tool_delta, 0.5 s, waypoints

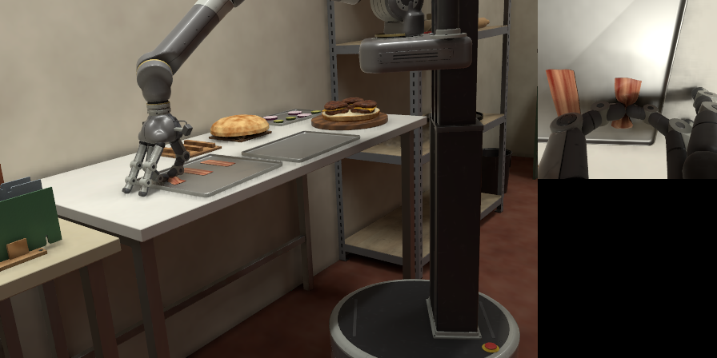R -299 392 1433, -1 100 -1, -61 -1 -80, 0, tips 0 -15 158, 30 109 169, 0 8 161, -30 110 169. Base. Camera 1252, -2 28 96, 100 8 0

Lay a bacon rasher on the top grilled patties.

R501499498501500501501t500507497i500490506m500489494r500498501 B500500500
